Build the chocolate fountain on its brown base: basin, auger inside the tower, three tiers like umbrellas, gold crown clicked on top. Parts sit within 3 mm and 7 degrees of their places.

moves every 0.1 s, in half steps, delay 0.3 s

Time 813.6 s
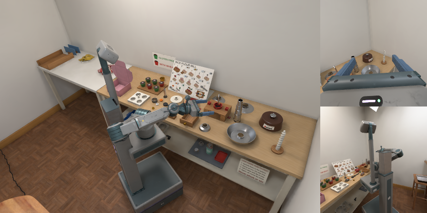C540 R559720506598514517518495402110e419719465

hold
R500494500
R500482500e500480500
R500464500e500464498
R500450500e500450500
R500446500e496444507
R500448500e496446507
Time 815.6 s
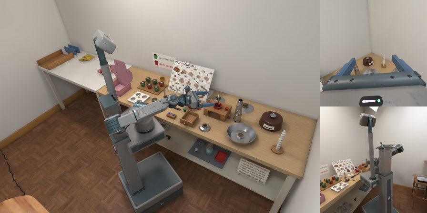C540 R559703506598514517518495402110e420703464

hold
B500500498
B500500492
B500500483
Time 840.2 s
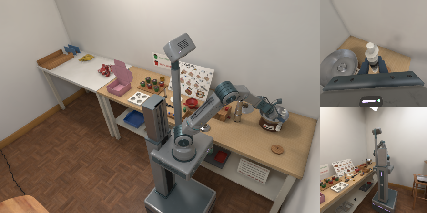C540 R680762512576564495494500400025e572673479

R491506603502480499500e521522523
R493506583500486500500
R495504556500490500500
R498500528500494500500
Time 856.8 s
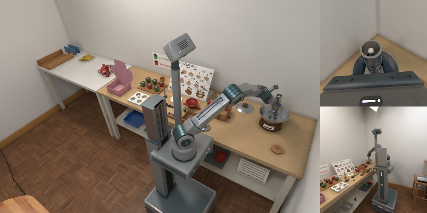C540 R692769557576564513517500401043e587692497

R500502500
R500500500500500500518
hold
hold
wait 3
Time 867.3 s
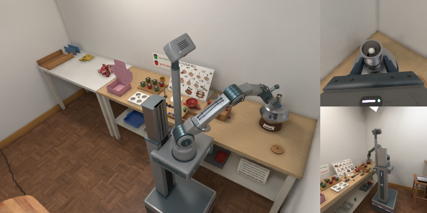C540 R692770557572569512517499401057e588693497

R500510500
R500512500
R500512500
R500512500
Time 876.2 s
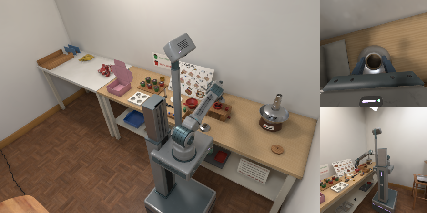C540 R607816645538585537570500429051e573723547

R545412455500510500500
R559422442500512500500
R569432432500514500500
R571436430500514500500
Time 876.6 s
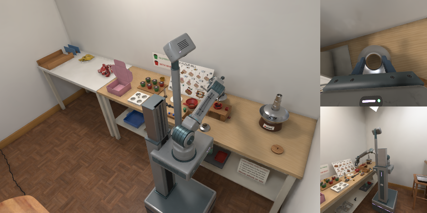C540 R611800641539585536568500427051e574714542

R571438430500516500500
R571436432500516500500
R571436432500516500500
R571436430500514500500e518474449
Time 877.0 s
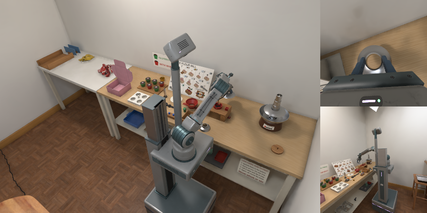C540 R625787628542585532561500421051e577704531

R571436430500514500500e516478450
R569436432500514500500e513480454
R569436432498516500500
R569436432498516500500
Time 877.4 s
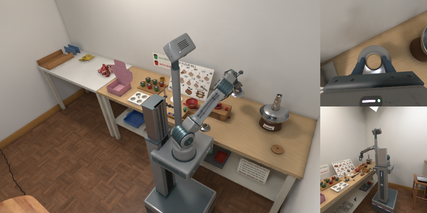C540 R639774614545585528552500415051e580697521

R571436432500516500500
R570438430500514500500
R570438430500514500500
R569436432500514498500
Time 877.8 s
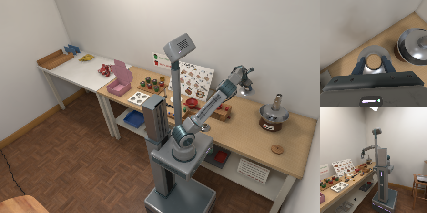C540 R654761600548585522542500409051e582693512

R569436434500514498500
R566440435500514500500
R553452449500512500500
R537466463500508500500
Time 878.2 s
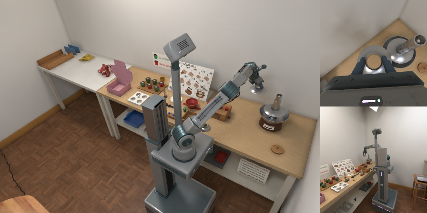C540 R668748586550585518533500406051e584692506

R519484482
R506494493500502500500
hold
R498498500
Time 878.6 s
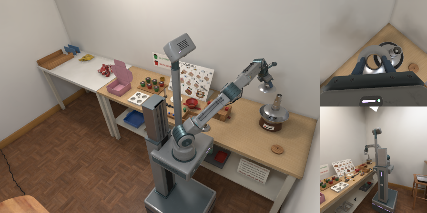C540 R678739576551585514526500403051e586693504

hold
hold
hold
R512500484
R527500465
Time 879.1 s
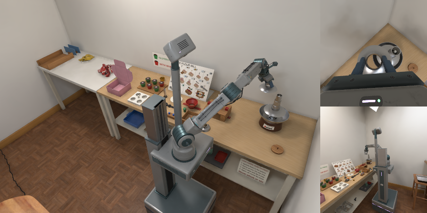C540 R678739575551585514525500403051e586694504

R545502439
R554504424
R552512428
R542524444
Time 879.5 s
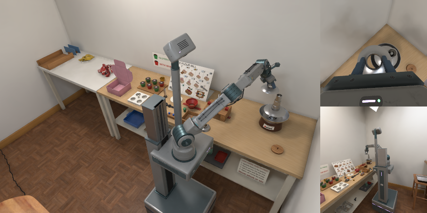C540 R681739571551585514525500403051e587694503

R524548467
R512568484
R503568495
R500552500
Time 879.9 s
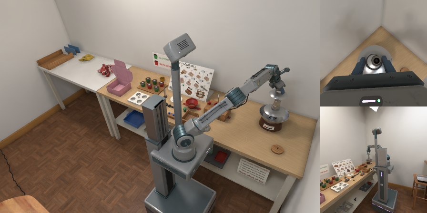C540 R691743558551585514525501403051e591697496

R498528500
hold
hold
hold
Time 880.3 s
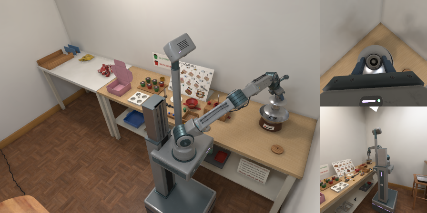C540 R692755557551585514525500403051e593699493

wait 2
R498504500
R498508501
R500510502
R500510500e505506495
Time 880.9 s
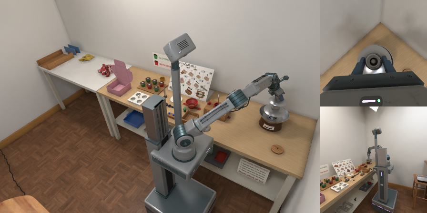C540 R692756557551585514525500403051e593699493

R500512500
R500512498
R500510502
R498510500
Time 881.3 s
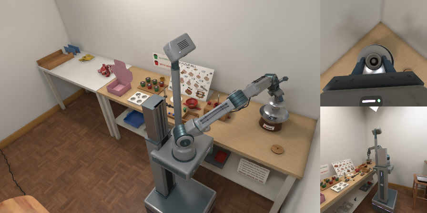C540 R692758557551585514525500403051e594699493

R498512500
R500512500
R500510500
R500510500
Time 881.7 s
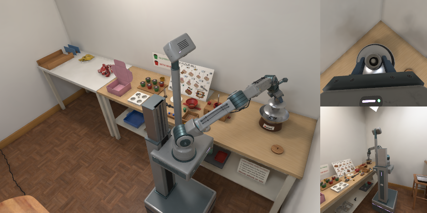C540 R692761557551585514525500403051e594700492

R498510500
R498512500
R500512500
R500512498
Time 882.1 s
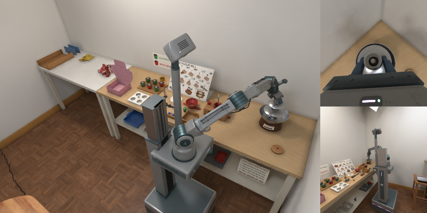C540 R692763557551585514526500403051e594701492

R500510500
R498510500
R498510500
R500510500
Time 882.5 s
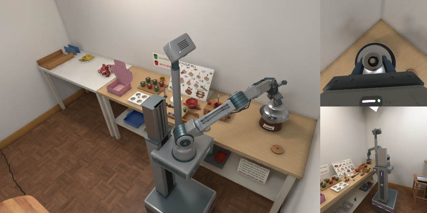C540 R692766557551585514525500403051e595701492

hold
R500502500
hold
hold
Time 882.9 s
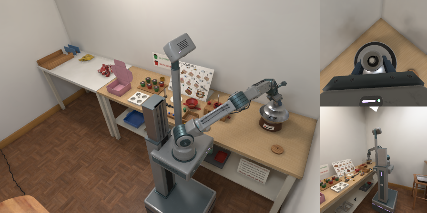C540 R692767557551585514526500403051e595702492

hold
R500500500500500500518
hold
R500498500
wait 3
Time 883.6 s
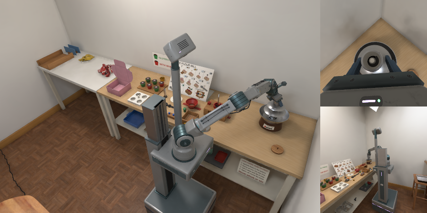C540 R692768557551585513526500403069e595702492

R489482495
R475462492
R457440490
R443436489500502500500
R428454492500504498500
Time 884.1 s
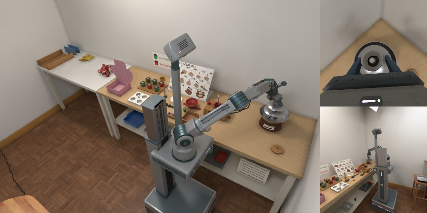C540 R691767557551585514526500403069e595701492

R415480497500504498504
R406510499498506500500
R401530502498508500500
R396538505500508498500
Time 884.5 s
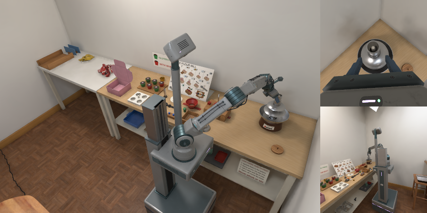C540 R682756555552585513525500403069e586688488

R394538504500508498500
R395538502500508498500
R396540505500508500500
R396538505500508500500
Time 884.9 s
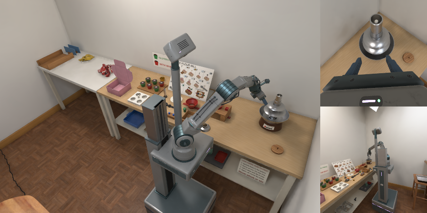C540 R660759556554584511520500402073e574676488

R394538504500508498500
R394538504500508498500e460482522
R394538504500508498500
R397538503498510500500
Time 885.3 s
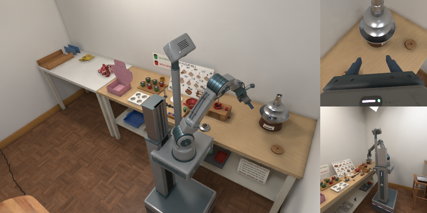C540 R639767556555583508514500401073e563669493

R396538505498510500500
R396538505500508498500
R397538503500508498500
R395538502500508498500
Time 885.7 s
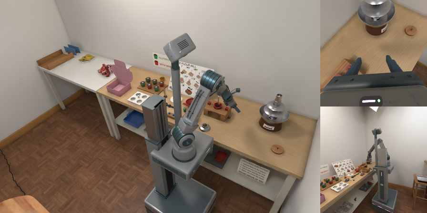C540 R617775557557582505509500400073e555665497

R396538505500508498500
R396538505500508498500
R396538505500508498500
R394538504500508500500
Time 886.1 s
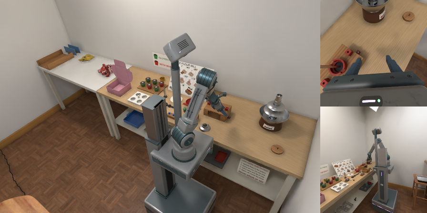C540 R596782558559581501503500400073e550665504

R396538505500508500500
R401540504499508498500
R409544502499508498500
R436548502500506500500
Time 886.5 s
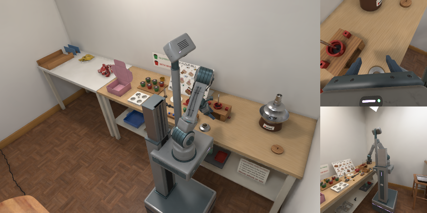C540 R575790560560580499498500400073e548668514

R467548501500504500500
R496546499500504500500
R511544498
R519538498
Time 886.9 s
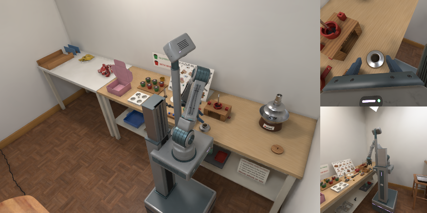C540 R557799560561579495492500400073e546675527

R521530497
R513518499
hold
R500500500
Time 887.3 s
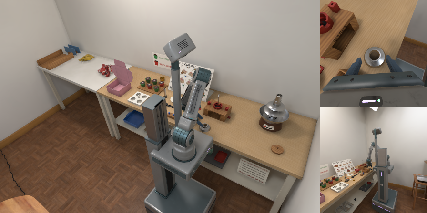C540 R558808560561579494491500400073e549682535

hold
hold
R509510498
R518518494
R522524493
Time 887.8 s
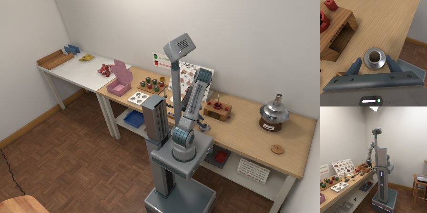C540 R559810560561579494491500400073e551684536

R520522494
R513514497
hold
hold
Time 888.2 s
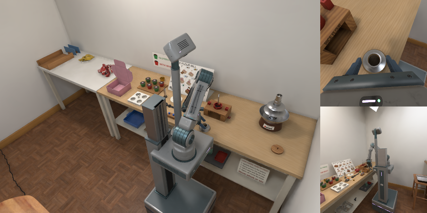C540 R563814559561579494491500400073e553686537

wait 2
R500500500500500500460
R500500500500500500460
R500500500500500500460
R500500500500500500460
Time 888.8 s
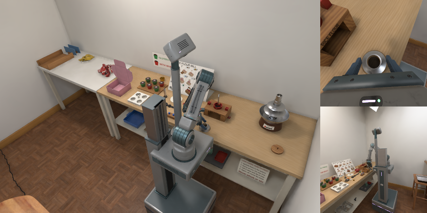C540 R564815559561579494491500400073e554688537

R500496500500500500490
R500478500500500500490
R502456499500500500490
R515430497500498500500
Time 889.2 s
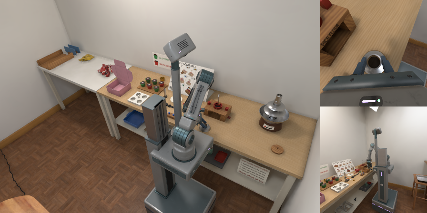C540 R564815559561579494491500400045e554688537

R533416497
R561418495500496500500
R581428494500494500500
R596438493500494498500
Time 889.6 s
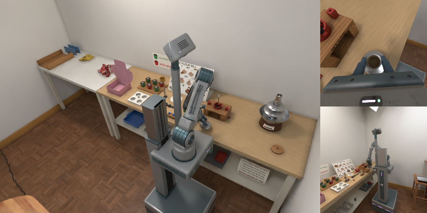C540 R566805559561579495492500400045e552681531

R597442496500494498500
R599442496500492498500
R599442496500492500500
R598442494500494500500
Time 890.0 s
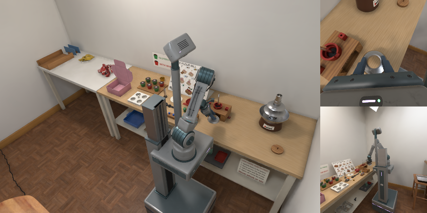C540 R580792558561579497495500400045e550669514

R597442496500494500500
R597442496500492498500
R597442496500492498500
R598442494500492498500
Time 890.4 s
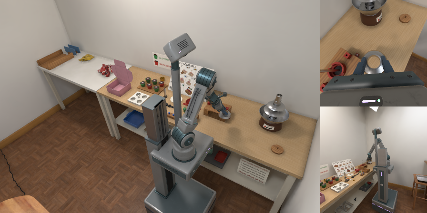C540 R603779556561579500500500400045e550665503

R597442496500494500500
R597442496500494500500
R597442496500492500500
R597442496500492498500
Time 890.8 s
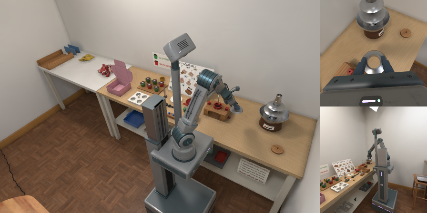C540 R623767555562579503505500400045e551664496

R598442494500492498500
R597442496500492498500
R595442495500492500500
R595442495500494500500
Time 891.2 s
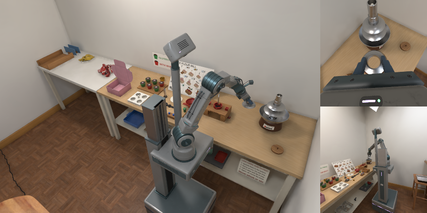C540 R643755554561579506510500400045e557665492

R592446494500494500500
R573458496500494498500
R550470497
R525482500500498498500
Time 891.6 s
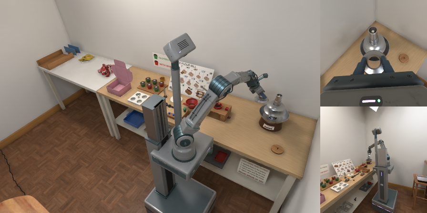C540 R663744553560579509514500401045e566670488

hold
hold
hold
hold
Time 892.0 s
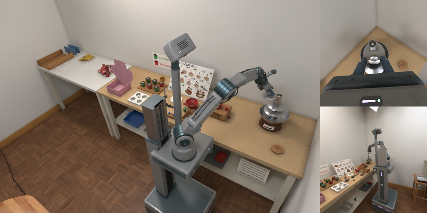C540 R672739553561579510517500401045e573675487

hold
R518500504
R537500507
R563504512
R578504516
R576508516
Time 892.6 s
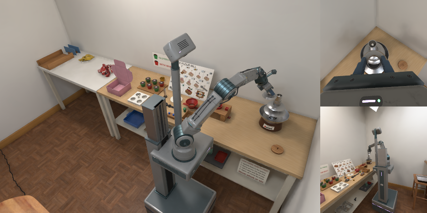C540 R673738553561579510517500401045e573675488

R560514514
R535522508
R516526504
R504518499
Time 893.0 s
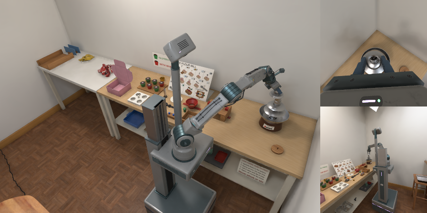C540 R687740556560579510517500401045e584687492

hold
hold
R500498500
hold
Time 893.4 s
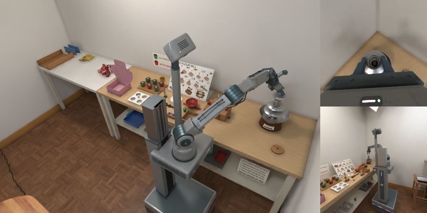C540 R692745557561579510517500401045e588692495

hold
hold
R498500500
R500504500
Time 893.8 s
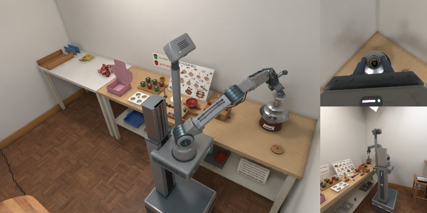C540 R692744557561579510517500401045e588692495

R500508500
R500510500
R500512500
R500512498
R500512498
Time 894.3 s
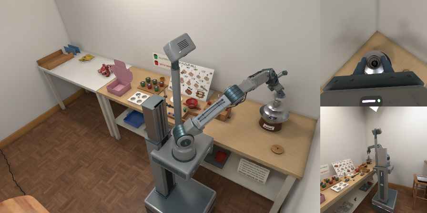C540 R692746557561579510517500401045e588692495

R500510500
R500510500
R500512500
R500512500
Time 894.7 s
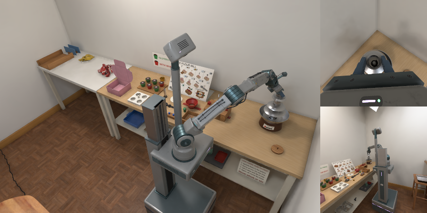C540 R692748557561579510517500401045e588692495

R500512500
R500510500
R500510500
R500512500
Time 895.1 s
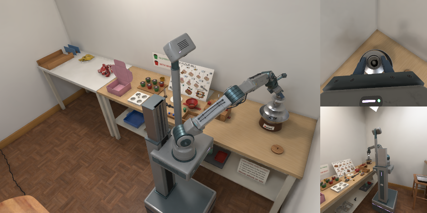C540 R692750557561579510517500401045e589693495

R498512500
R498512500
R500510498
R500510498
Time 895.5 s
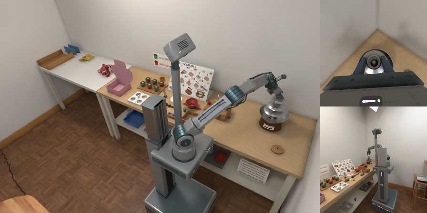C540 R692753557561579510517500401045e589693495

R500512500
R500512500
R500512500
R500510500
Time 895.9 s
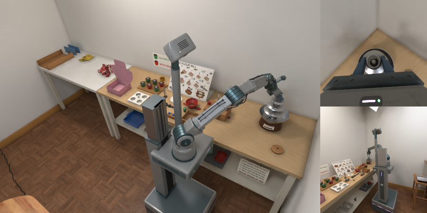C540 R692755557561579510517500401045e589693495

hold
R500506500
hold
R500500500
